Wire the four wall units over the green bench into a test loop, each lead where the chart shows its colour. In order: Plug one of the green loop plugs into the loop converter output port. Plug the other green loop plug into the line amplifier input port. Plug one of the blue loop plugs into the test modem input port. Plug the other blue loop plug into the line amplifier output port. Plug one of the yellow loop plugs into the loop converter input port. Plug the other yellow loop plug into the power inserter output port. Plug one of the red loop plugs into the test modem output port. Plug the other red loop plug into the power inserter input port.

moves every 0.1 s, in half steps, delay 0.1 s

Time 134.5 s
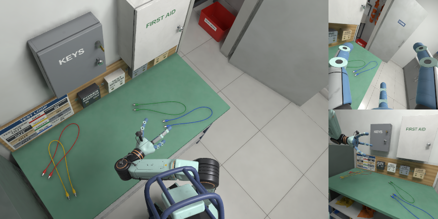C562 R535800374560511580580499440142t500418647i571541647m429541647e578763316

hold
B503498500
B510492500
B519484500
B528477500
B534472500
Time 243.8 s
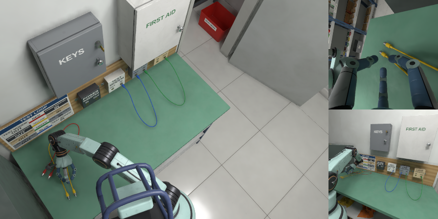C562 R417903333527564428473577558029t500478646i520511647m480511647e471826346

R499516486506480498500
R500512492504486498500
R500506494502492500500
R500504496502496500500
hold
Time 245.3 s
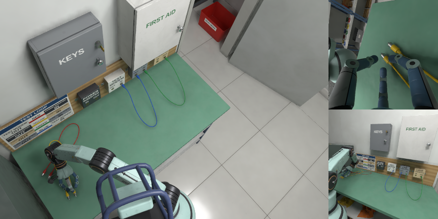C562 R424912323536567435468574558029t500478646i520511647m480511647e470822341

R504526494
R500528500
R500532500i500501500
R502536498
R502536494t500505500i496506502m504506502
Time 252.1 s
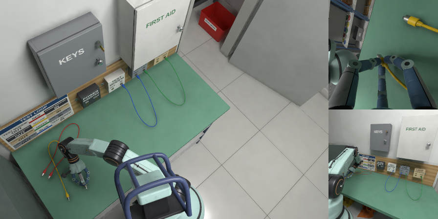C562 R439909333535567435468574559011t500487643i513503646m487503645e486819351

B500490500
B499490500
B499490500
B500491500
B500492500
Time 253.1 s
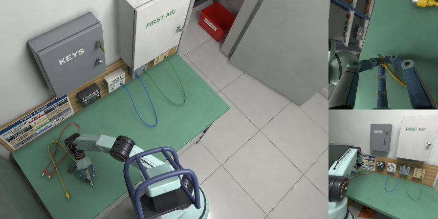C562 R446909338535567435468574559011t500487643i513503646m487503645e492819356

hold
B499498499
B499496500
B500494500
B500493500
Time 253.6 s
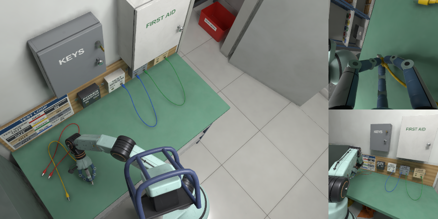C562 R447909339535567435468574559011t500487643i513503646m487503645e494819357

B500492500
B500491500
B500490500
B499490500
B499490500
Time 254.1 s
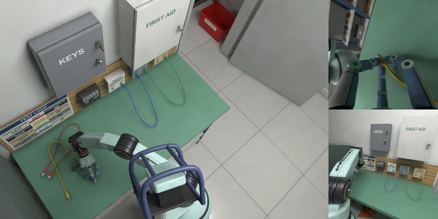C562 R451909342535567435468574559011t500487643i513503646m487503645e498819360

B500490500
B500490500
B500491500
B500492500
B500493500
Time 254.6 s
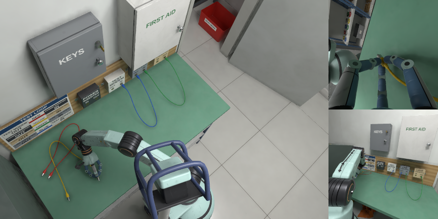C562 R456909345535567435468574559011t500487643i513503646m487503645e502819363

B499495500
B499496500
hold
hold
B501499500
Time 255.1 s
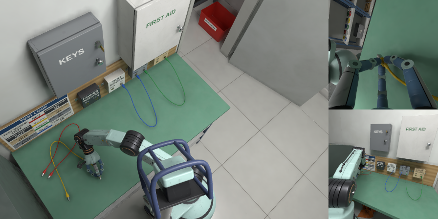C562 R457909346535567435468574559011t500487643i513503646m487503645e503819364

B500497500
B500495500
B500493500
B500492500
B499491500
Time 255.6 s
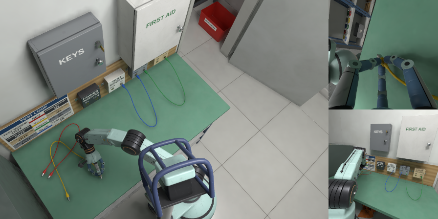C562 R459909348535567435468574559011t500487643i513503646m487503645e506819366

B499490500
B500490500
B500491500
B500491499
B500492499
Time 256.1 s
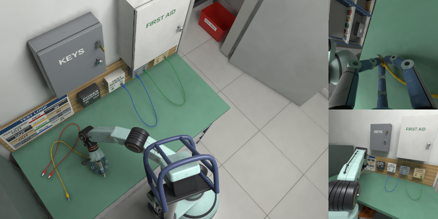C562 R463909351535567435468574559011t500487643i513503646m487503645e510819369

B500493500
B500494501
B499496500
B499498500
hold
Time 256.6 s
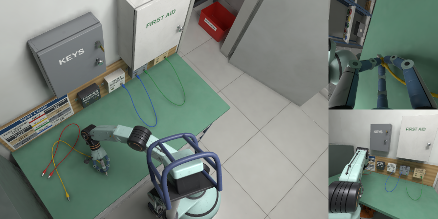C562 R466909352535567435468574559011t500487643i513503646m487503645e512819370

hold
hold
hold
hold
hold
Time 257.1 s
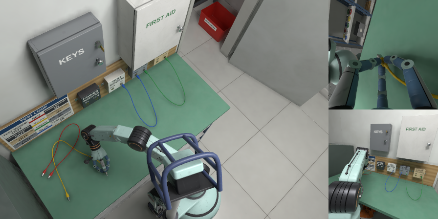C562 R466909352535567435468574559011t500487643i513503646m487503645e512819370

hold
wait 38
R516498509500506496500
R535496521498512492500
R551492534498520488500
R562492542497524486500
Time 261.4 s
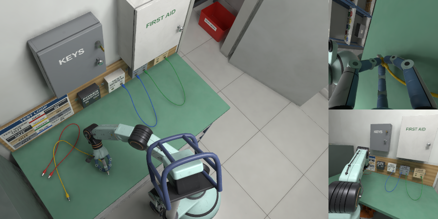C562 R471909355534565432475576560011t500487643i513503646m487503645e516815374

R570490545495528486500
R574488551495532484500
R574488553497534484500
R572488551497534486500
R570488551497534486500
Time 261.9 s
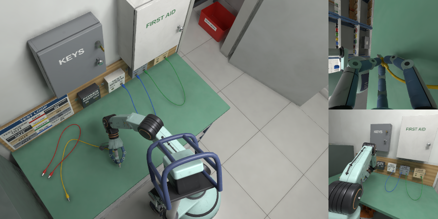C562 R490906368520559422504579561011t500487643i513502646m487503645e529806385

R568486551500536488500
R562488550500534490500
R562488550500534490500
R560488550502536490500
R558486550504536490500
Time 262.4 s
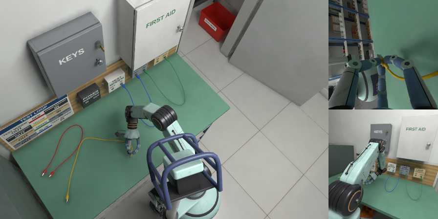C562 R507902381498557418531578554011t500487643i513502646m487503645e545797393

R558486550504536492500
R556486552504538492500
R554486552504536494500
R552486550504536494500
R552486552506536494500
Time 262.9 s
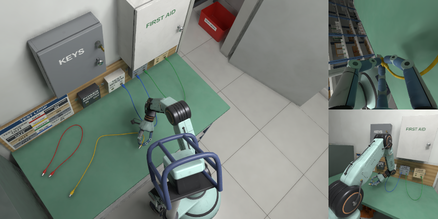C562 R521899395474561425554574541011t500487643i513502646m487503645e561790396

R550486554508536494500
R550486554508536494500
R548484556510536496500
R546484558510536496500
R546482560510536494500
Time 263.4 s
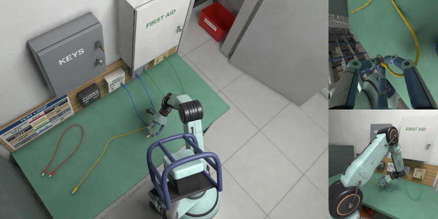C562 R534895411454567442569568525011t500487643i513502646m487503645e574784394

R547482564512536494500
R545482566512534496500
R543482568514534495500
R541480570514536495500
R541480574514536495500
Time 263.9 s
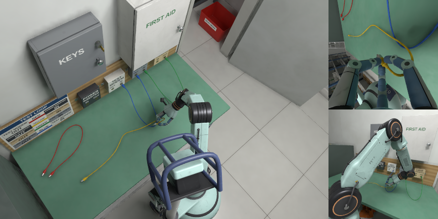C562 R546890430441575468577563507011t500487643i513502646m487503645e583780390

R539480581514534495500
R537480587514536497500
R536480591516536497500
R534480595516536497500
R528480597514536499500
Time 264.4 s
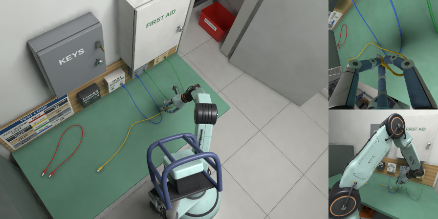C562 R557885454438578499578561489011t500487643i513502646m487503645e587779390

R524482601514534501500
R520484603514534501500
R514486606514534503500
R508490606512534506500
R500496606510532506500
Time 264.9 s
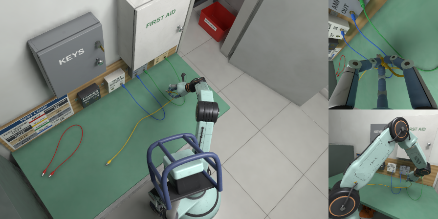C562 R562880483441576527570565472011t500487643i513502646m487503645e589784396

R492498606510532508500
R484504605510532510500
R476510605510530512500
R466518597509528514500
R461522586507526514500
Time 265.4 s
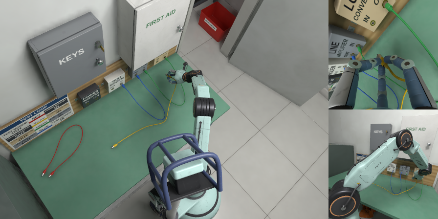C562 R559880512445568549555573460010t500487643i513502646m487503645e588796408

R461522568504520512500
R464520551504516510500
R473516533502510506500
R481512519502506504500
R490508508
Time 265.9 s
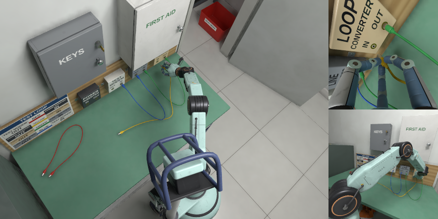C562 R551885527448562558542578454010t500487643i513502646m487503645e584805414

R494502504
hold
hold
R500502500
hold
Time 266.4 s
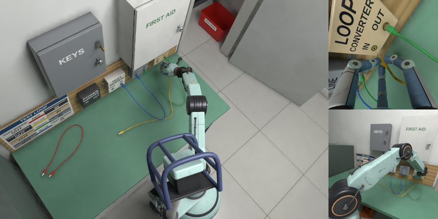C562 R550886528448561559541579454010t500487643i513502646m487503645e584806415

hold
hold
hold
hold
hold
hold
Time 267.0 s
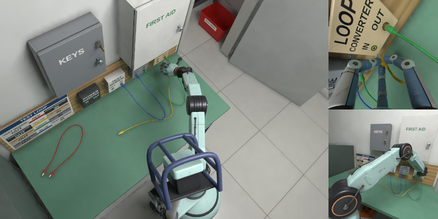C562 R550886528448561559541579454010t500487643i513502646m487503645e584806415

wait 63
R496498508500502500500i488498495m511498495
R493498514i487498494m512498495
R489500516498502500500
R489500516
R491500514m512498494
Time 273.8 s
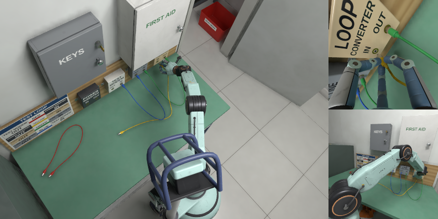C562 R548886531449562559540579453010t500487643i513502646m487503645e583808416

R490500510
R492500508
R494500508
R496498506
R496498504
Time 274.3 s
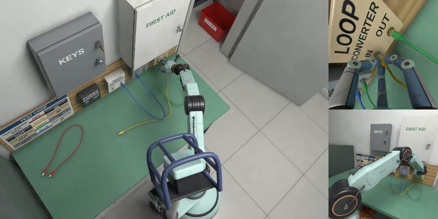C562 R546886533449562559540579453010t500487643i513502646m488502645e582811417

Rm512498495
hold
hold
hold
hold
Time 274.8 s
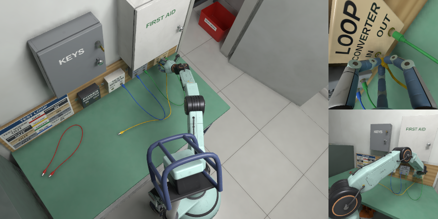C562 R546886534449562559540579453010t500487643i513503646m487502645e582811417

hold
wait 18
R496502504t500502499i486497493m513497494
R494504508i486496493m514497493
R492502508t500502499i485496493
R490500508i485496492
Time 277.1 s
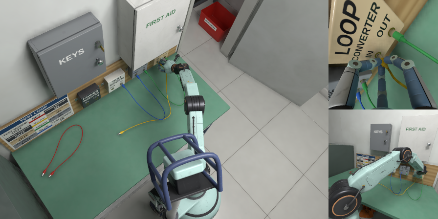C562 R546886534449562559540579453009t500488643i513503645m487503645e582812418

R490500508m514496493
R492502508
hold
Ri486496493
Rt500498501i491498496m509499496
